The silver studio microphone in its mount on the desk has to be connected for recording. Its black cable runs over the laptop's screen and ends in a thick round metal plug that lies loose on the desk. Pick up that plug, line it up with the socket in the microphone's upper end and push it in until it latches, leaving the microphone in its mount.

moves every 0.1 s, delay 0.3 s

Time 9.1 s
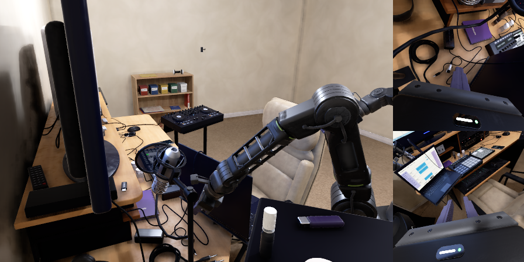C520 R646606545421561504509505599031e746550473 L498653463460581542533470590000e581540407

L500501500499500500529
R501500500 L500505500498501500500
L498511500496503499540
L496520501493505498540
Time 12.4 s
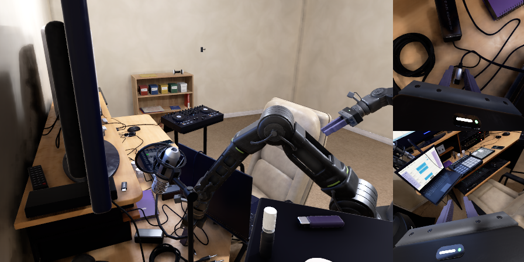C520 R646606545421561504509505599031e746550473 L490689468473594519546495589027e555559431

hold
hold
hold
R494498495498500500497 L503501503502501500500
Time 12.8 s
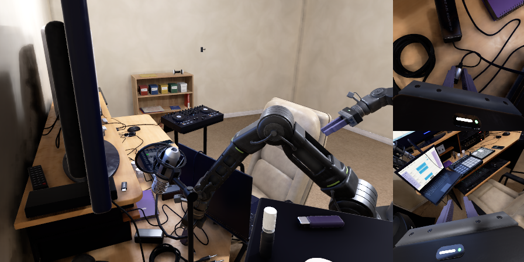C520 R646606545421561504509505599031e746550473 L489689468473594518546496589020e555559431

R487497488496500501500 L504496502503501501500
R477495480493500502500 L505487497504501502500
R469493472490500502500 L508476494505502503500
R461491464488499503500e486492504 L511465491505505503500
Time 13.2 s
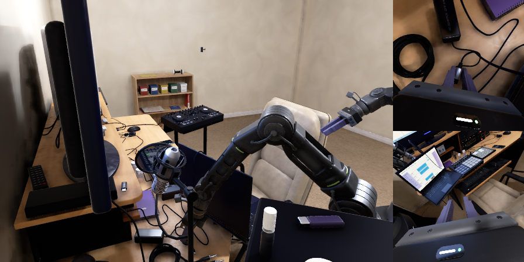C520 R644606543421561503509507599031e746550473 L490688468472594520547495588020e556559431

R455490460487500504500e484492505 L515458490504507502500
R453490459486500504500e478489503 L517453490503508501500
R453489459485500504500e470486500 L518450490502509501500
R453489458485500503500e458480489 L518448492502509502500
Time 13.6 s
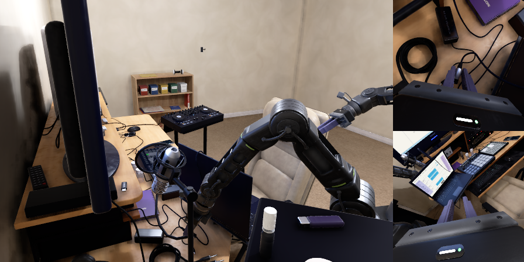C520 R628603531419558493508524597028e741547474 L494677466469591528551491585020e561552421

R453489459486500504500e444477476 L517448493502508503500
R453489459486500504500e441482473 L515447494502506503500
R453489460485500504503 L514446495501506503500
R453488460485500505500 L514446496501506504500
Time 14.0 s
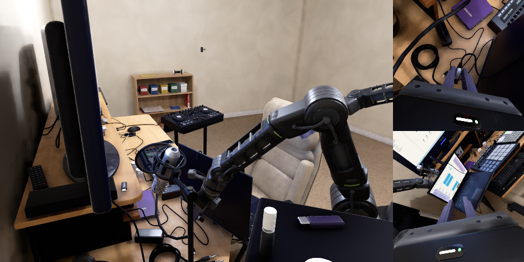C520 R607599512416551480507545589028e726539472 L501655462470589535562491578020e577541410

R453488460485500505500 L514446497502506504500
R453488460485500504500 L514445497502506504500
R453488461485500504503e463503487 L513445496502506504500e534500490
R453488461485500505500e463505487 L513446496502506505500e531501491
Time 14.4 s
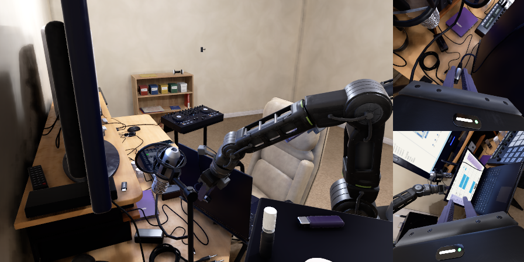C520 R585594495414541470503564577028e703534463 L507632460468586539569493572020e596536402

R453488460486500505500e466507488 L512445496502506505500
R453488461486500505500e467508489 L511444496503507505500
R453487461485500505496e467510490 L510445496504508505500
R454488464486499506500e467513492 L508451496505508504500
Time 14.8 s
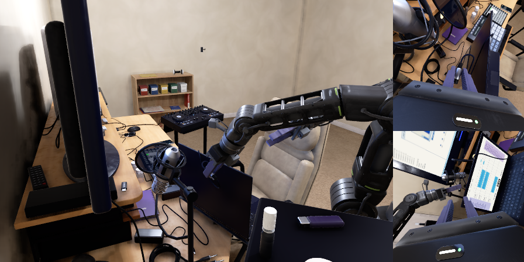C520 R563589477412528461499580560031e687535457 L512608458465582544576497565020e612536396

R457489467488499508500e467515493 L506458497505507504500
R463490472490499509500e470515495 L504469498504505503500
R470491479492498509500e473515497 L504479499502503502500
R479493486495499507500 L503490500
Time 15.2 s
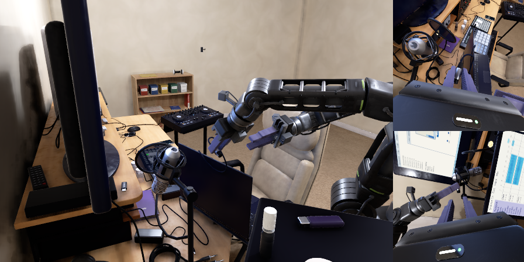C520 R542585460412513455492590542027e672540453 L515586456464577553583499556020e619538391

R487495492497500505500
R495496497
hold
R501499500500500501500
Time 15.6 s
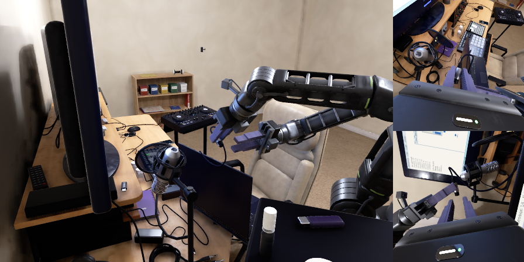C520 R530582452412499453482593533027e660546452 L516579456464574556585500553020e620539389

R501499500
hold
hold
R502498500
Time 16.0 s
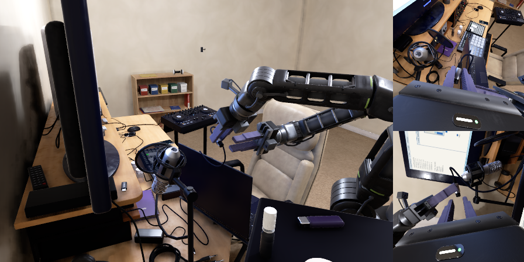C520 R529582451412498453480593532027e659547452 L516579456465574557585500553020e620539389

hold
hold
hold
R496499497
R490499494
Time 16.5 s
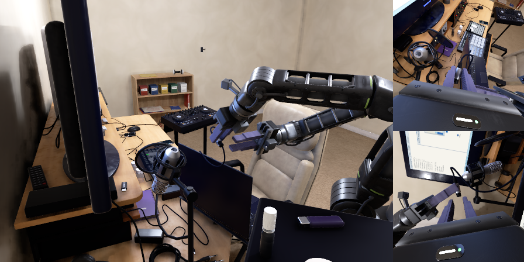C520 R529581451412497453480593532027e659547452 L516579456465575557585500553020e620539389

R483499491501500501500
R479499490e486512494
R482499491500501501500e488510493
R488499493
R495499496
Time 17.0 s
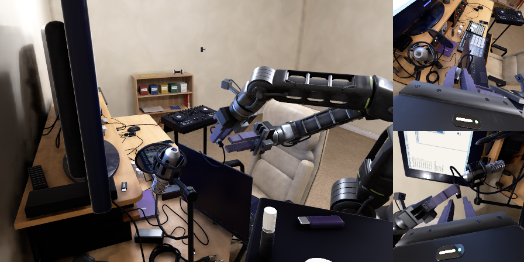C520 R524581449412497452480592532027e656549451 L516579456465574556585500553020e620539389

hold
hold
R501499500501500500473
hold
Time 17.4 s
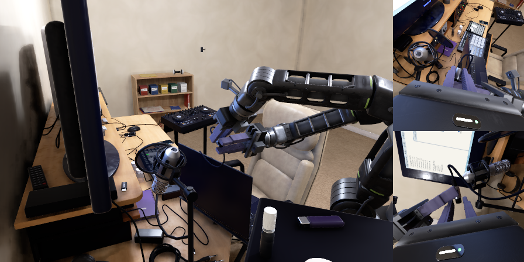C520 R518581446412497453479592533027e652552450 L516579456465575557585500553020e620539389

hold
hold
hold
hold
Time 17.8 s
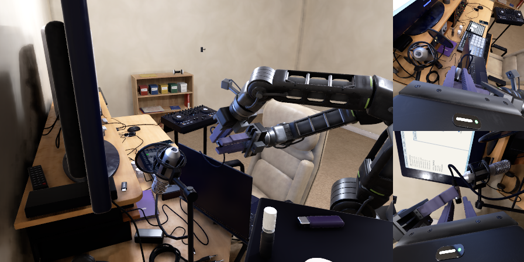C520 R518581446412497453479592533027e652552450 L516579456465574557585500553020e620539389

hold
hold
L502500501500500500510
hold
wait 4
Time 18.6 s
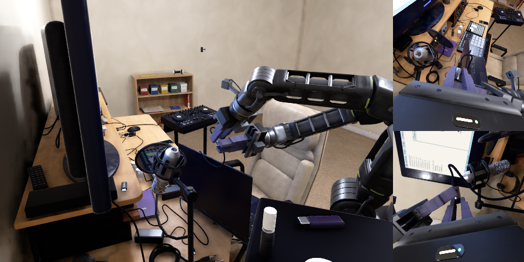C520 R518581446412497453480592533014e652552450 L516579456465574557585500553020e620539389

R501501501502500502500
R501501501507501504500
R501502502512501506500
R500503502518501508500
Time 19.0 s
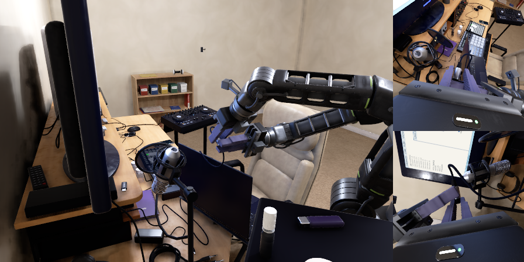C520 R518581446412497453479592533014e652552450 L517579456465575557585500553030e620539389

R499504504521501510500e495506492
R499503504521501511500e495506491
R499502504522501511500e495505492
R499501505522501510500e496505493 L501499500
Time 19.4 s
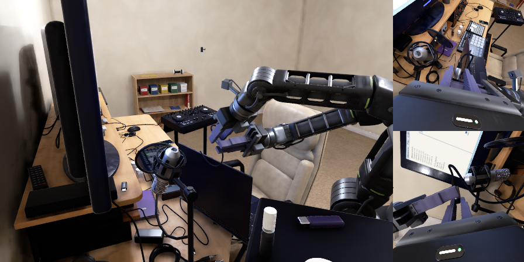C520 R517582446411498454472582550014e651553449 L517579456465575557585500553030e620539389

R499502505521501510500e496506494
R499502505521501511500e495506494
R499501506522501511500e495505494
R498500506521501510500e496506494
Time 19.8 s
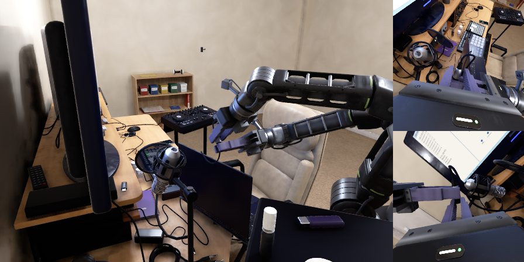C520 R516584448411500454462556574014e649555445 L516579456465574557585500553030e620539389

R498499505519501509500
R499499503515501508500
R500499503509501505500 L501499500500500500470
hold
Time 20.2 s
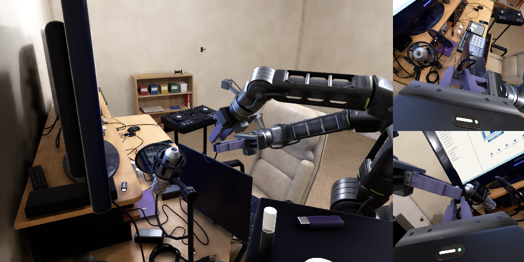C520 R515585451410501456457522587014e647558443 L516579456465575557585500553030e620539389

hold
hold
R502499500 L502499500
hold
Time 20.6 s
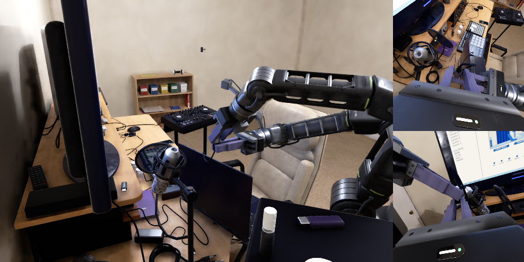C520 R515585452410501457457505590014e646559442 L516579456465575557585500553029e620539389

R501499500500500500518
hold
hold
hold
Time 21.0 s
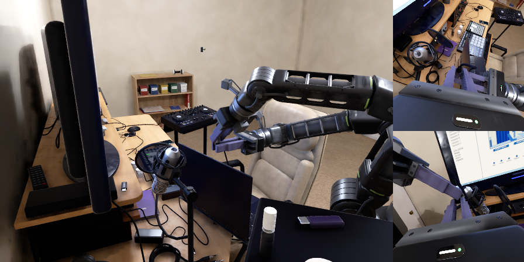C520 R515585452410501457457505590014e647559442 L516579456465575557585500553019e620539389

hold
hold
R505499502
R512499505
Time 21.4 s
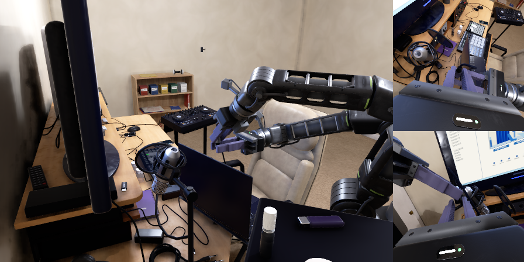C520 R515585452410501457457505590029e646559442 L516579456465575557585500553019e620539389

R521499509e508492498 L499498499501501501500
R528501513e511489499 L495496496501501503500
R533502515e514486502 L488492493502502505500
R535504517e517483511 L480488489504502507500
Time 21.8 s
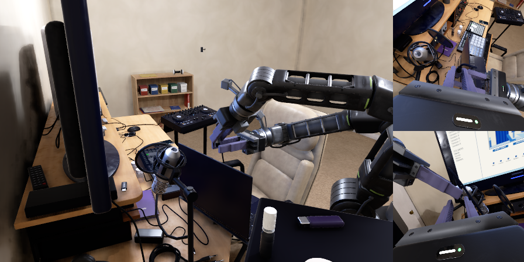C520 R517584453410501457457505590032e648557442 L516579456465575557585500553019e620539389

R531504515e518483518 L474487486505503509500
R525503511e516486519 L470488486504503510500
R516502506e510491514 L468490486504503510500
R507501503e504496507 L469494488504503509500
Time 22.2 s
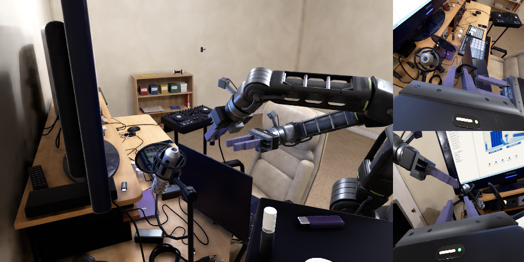C520 R530586459410501457457505590032e654551443 L511576453462570560586503551019e617539387

R502500501 L472497490503502507500
L476498492503501505500
L483499494502501504500
L489499496501500503500
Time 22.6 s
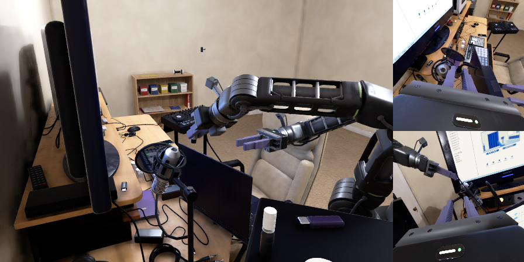C520 R537587463410501457457505590032e660547449 L497572447456560567588512546019e609540385

L494499498501500502500
L499499499
hold
hold
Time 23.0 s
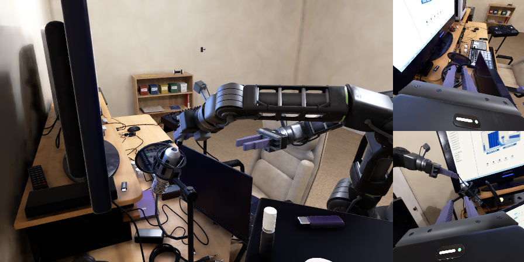C520 R537587463410501457457505590032e660547449 L488572444454556569588516545019e603540385

hold
hold
hold
R501500500
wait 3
L499503502501500502500
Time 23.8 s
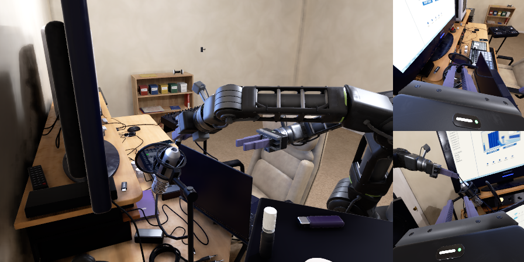C520 R537587463410501457457505590032e659547449 L487572444454555570588516545020e603540385

L497507503502500503500
L497509503
L498508503500500501500
L499507503500500501500
L499505502
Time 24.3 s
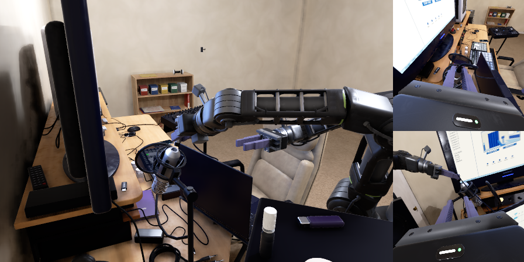C520 R537587463410501457457505590032e659547449 L486574445453553570587518545019e602541384

L499503502
L500502502
L500501503
L499501504
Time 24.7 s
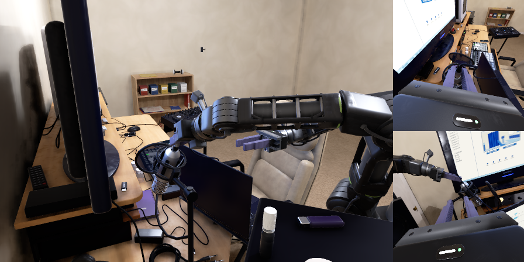C520 R537587463410501457457505590032e659547449 L485577446452552571587518546020e601541384

L499500505502501501500
L499500504504501502500
L500498503508502505500
L501498502511502507500
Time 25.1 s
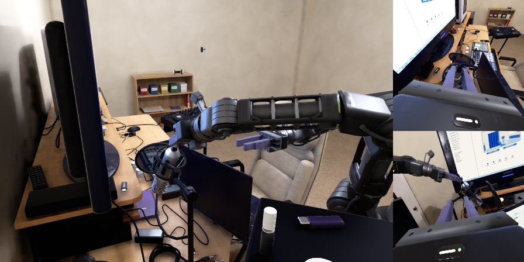C520 R537587463410501457457505590032e659547449 L484578446452552571587519546019e601541384

L501499501512502507500
L501500500511502506500
L501502501
L500504502502500501500
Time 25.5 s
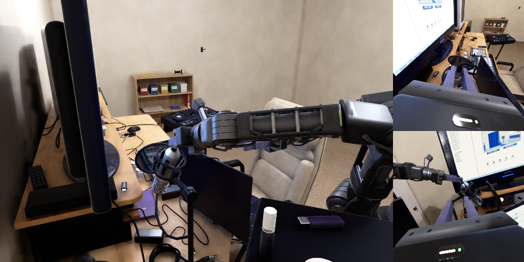C520 R537587462410501457457505590032e659547449 L484578446451541577587519546019e601544378

L500504502
L500504502
L501502501
hold
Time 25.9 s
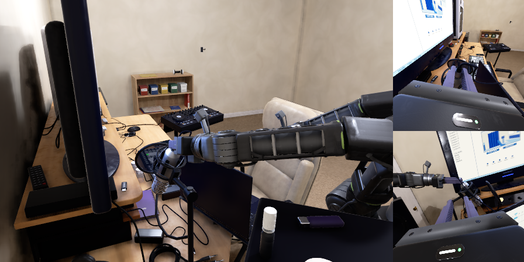C520 R537587463410501457457505590032e659547449 L484579446450530581587519546019e600548372

hold
L501500501
L502499500
L502498500
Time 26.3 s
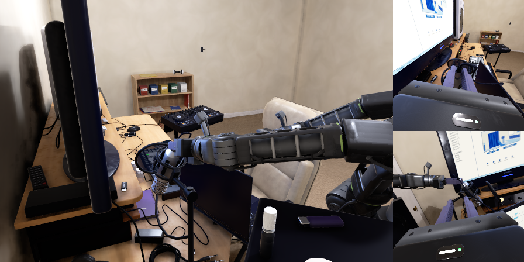C520 R537587463410501457457505590032e659547449 L484580446450530581587519546019e600548371

L502497500
hold
hold
L502498500
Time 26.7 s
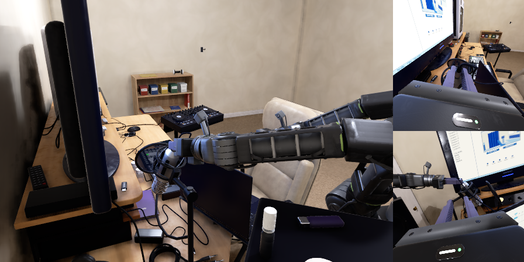C520 R537587463410501457457505590032e659547449 L484580446450530581587518546019e600548372

L501499501500500501515
hold
hold
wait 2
L501500500
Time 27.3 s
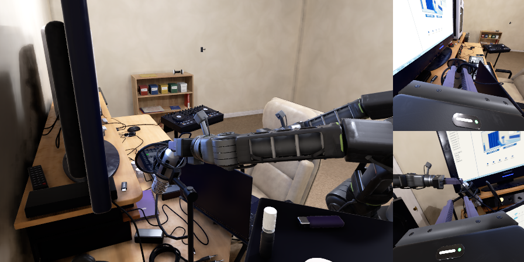C520 R537587463410501457457505590032e660547449 L484580446450530581587519546019e600548372

L502499499
L505496494
L509492489500500500515
L514486482
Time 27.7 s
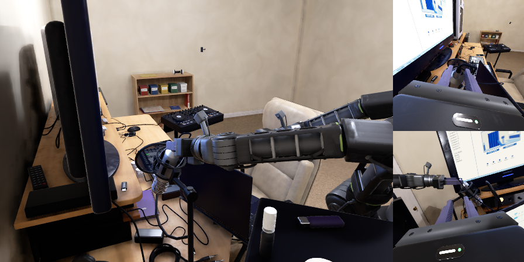C520 R537587463410501457457505590032e659547449 L484580446450530581587519546034e600548372

L519479476500500500527
L522471472
L523467472
L519470477
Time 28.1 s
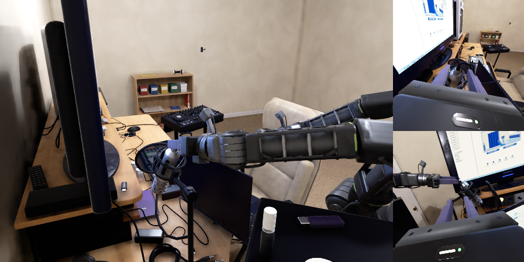C520 R537587463410501457457505590032e659547449 L488576440450530581586519547054e604549370

L514478484e510498504
L508489492
hold
hold
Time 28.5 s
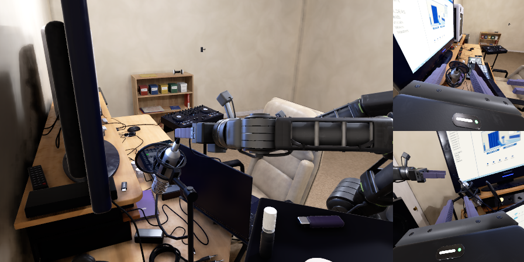C520 R537587463410501457457505590032e659547449 L497563429449530581586519547070e615549370

L501499501
hold
hold
L501499501
